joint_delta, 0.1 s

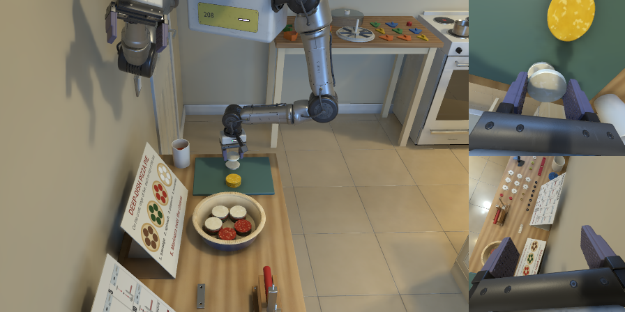R joints 63 -11 -22 95 16 -110 -18, 609 22 727, 64 32 -70, 69 -63 35, 94. L joints -2 20 -77 101 2 -80 113, 103 28 87, 0 0 -100, 58 -81 0, 55. Torso joints 748. Base. Camera 1296 525 1044, -74 -30 -60, -39 92 1

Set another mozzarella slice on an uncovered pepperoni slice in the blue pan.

R501500500499500499500500 L538521532524554483471499 T499 B500500500
